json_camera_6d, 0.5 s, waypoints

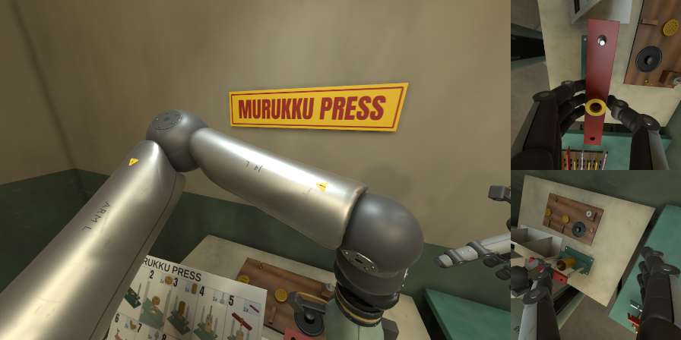R 408 179 312, -30 77 57, 95 25 16, 126, tips 0 -75 145, 23 74 147, 0 74 147, -23 74 147. L 147 335 296, 0 95 32, 37 -30 88, 25, tips 0 22 144, 23 -21 147, 0 -21 146, -23 -21 146. Base. Head 22 19. Camera 1416, 0 -95 -32
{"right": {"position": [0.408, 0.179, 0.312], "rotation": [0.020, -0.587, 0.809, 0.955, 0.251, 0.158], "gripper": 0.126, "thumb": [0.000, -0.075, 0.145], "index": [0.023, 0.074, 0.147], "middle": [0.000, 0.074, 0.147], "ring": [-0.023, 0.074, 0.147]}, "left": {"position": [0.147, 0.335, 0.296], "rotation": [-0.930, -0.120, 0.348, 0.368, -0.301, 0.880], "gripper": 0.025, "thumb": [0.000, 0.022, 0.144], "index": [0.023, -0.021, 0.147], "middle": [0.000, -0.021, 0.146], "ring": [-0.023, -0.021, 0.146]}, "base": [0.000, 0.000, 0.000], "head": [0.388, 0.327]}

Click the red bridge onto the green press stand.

{"right": {"position": [0.408, 0.179, 0.311], "rotation": [0.020, -0.587, 0.809, 0.955, 0.250, 0.158], "gripper": 0.126, "thumb": [0.000, -0.075, 0.145], "index": [0.023, 0.074, 0.147], "middle": [0.000, 0.074, 0.147], "ring": [-0.023, 0.074, 0.147]}, "left": {"position": [0.147, 0.343, 0.298], "rotation": [-0.924, -0.124, 0.362, 0.383, -0.303, 0.873], "gripper": 0.011, "thumb": [0.000, -0.014, 0.124], "index": [0.023, 0.001, 0.138], "middle": [0.000, 0.001, 0.138], "ring": [-0.023, 0.002, 0.138]}, "base": [0.001, 0.000, 0.000], "head": [0.388, 0.327]}
